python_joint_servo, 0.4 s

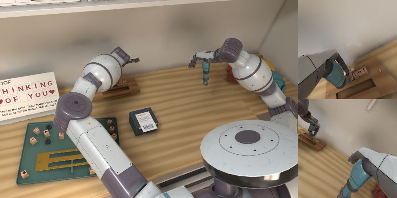R joints 107 55 -40 117 -116 101 -135, 720 -282 246, 0 0 -100, 100 0 0, 119, tips 21 -14 152, 30 130 154, 6 130 155. L joints 138 25 -108 72 76 -62 58, 976 90 72, -8 0 -100, -99 -8 8, 3, tips 21 -42 153, 24 -76 155, 9 -55 79. Torso joints 278. Base. Camera -13 418 1018, 60 -35 -72, -39 -91 12
right.servo_j([1.863, 0.964, -0.702, 2.037, -2.030, 1.767, -2.350])
right.gripper.move(0.119)
right.move_thumb(0.021, -0.014, 0.152)
right.move_index(0.030, 0.130, 0.154)
right.move_middle(0.006, 0.130, 0.155)
left.servo_j([2.405, 0.435, -1.887, 1.260, 1.333, -1.076, 1.013])
left.gripper.move(0.003)
left.move_thumb(0.021, -0.042, 0.153)
left.move_index(0.024, -0.076, 0.155)
left.move_middle(0.009, -0.055, 0.079)
torso.move(0.278)
base.move(0.000, 0.000, 0.000)

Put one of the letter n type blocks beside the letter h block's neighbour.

left.servo_j([2.388, 0.434, -1.887, 1.260, 1.317, -1.065, 1.022])
left.gripper.move(0.000)
left.move_thumb(0.022, -0.056, 0.149)
left.move_index(0.026, -0.062, 0.150)
